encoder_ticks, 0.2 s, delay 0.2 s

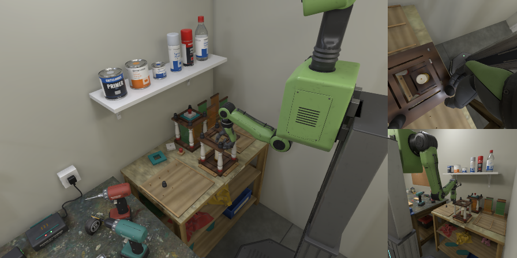R joints 8 0 103 -112 162, 449 -174 237, 54 19 -82, -78 -25 -58, 37, tips 15 21 125, 24 73 126, 6 73 126, -10 40 65. Torso joints 936. Base. Camera -13 730 1067, 47 -66 -58, -84 -55 -5
2134,2049,3217,771,3886,37,15,21,125,24,73,126,6,73,126,-10,40,65,936,0,0,2048

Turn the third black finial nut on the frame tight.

2152,2085,3193,781,3369,37,15,21,125,24,72,125,6,73,126,-10,40,65,936,0,0,2048
